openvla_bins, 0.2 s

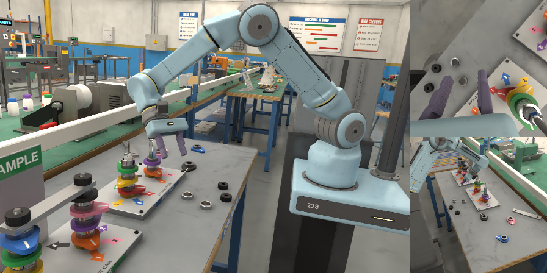R -98 42 773, 31 90 -30, -82 10 -56, 44. Camera 404, 6 -96 -27

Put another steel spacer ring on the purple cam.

156 158 133 130 116 125 157
